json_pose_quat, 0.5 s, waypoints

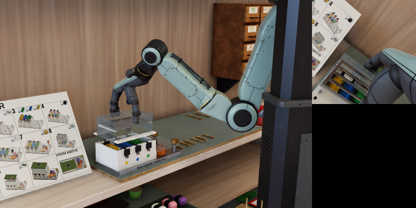R 283 466 189, 1 0 -100, 84 55 1, 93, tips 20 2 149, 30 115 152, 8 113 150, -14 52 68. Base. Camera -1117 628 579, 95 -18 -24, -19 -98 1
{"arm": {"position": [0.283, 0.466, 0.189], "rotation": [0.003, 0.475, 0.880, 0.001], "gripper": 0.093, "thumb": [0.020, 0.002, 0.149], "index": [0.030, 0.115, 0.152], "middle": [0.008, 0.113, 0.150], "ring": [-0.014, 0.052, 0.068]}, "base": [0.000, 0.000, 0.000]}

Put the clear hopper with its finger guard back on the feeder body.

{"arm": {"position": [0.281, 0.465, 0.182], "rotation": [0.001, 0.474, 0.881, -0.003], "gripper": 0.078, "thumb": [0.021, 0.026, 0.149], "index": [0.030, 0.109, 0.153], "middle": [0.008, 0.098, 0.149]}}
